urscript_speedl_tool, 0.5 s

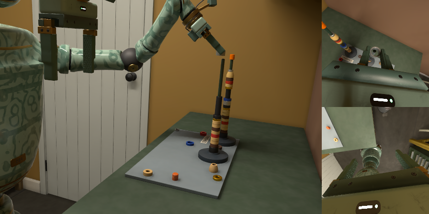R -159 68 533, 0 100 0, -28 0 -96, 110. L 199 33 987, 72 69 -9, -12 0 -99, 29. Base. Camera 428, 1 24 97, 100 -6 0

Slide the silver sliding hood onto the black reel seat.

speedl(in_tool([0.000, 0.000, 0.000, 0.00, 0.00, 0.00]), a=5) # right
rq_move(0) # right
speedl(in_tool([-0.086, 0.000, 0.106, 0.00, -0.01, 0.00]), a=5) # left
rq_move(215) # left
set_base([0.000, 0.000, 0.000])
